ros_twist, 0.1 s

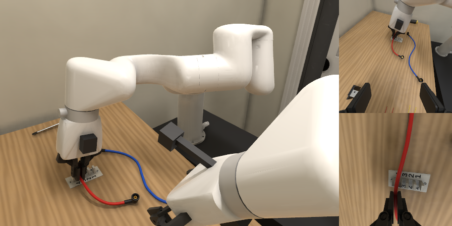R 540 -243 53, 20 -1 -98, -98 7 -20, 6. L 503 82 195, 3 -73 -68, -98 -14 11, 89. Camera 733 326 547, -56 -65 -51, -76 65 0

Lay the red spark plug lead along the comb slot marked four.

right_twist: {linear: {x: 0.002, y: 0.002, z: -0.019}, angular: {x: 0.00, y: 0.00, z: 0.00}}
right_gripper: {position: 0.000}
left_twist: {linear: {x: 0.000, y: 0.000, z: 0.000}, angular: {x: 0.00, y: 0.00, z: 0.00}}
left_gripper: {position: 0.089}
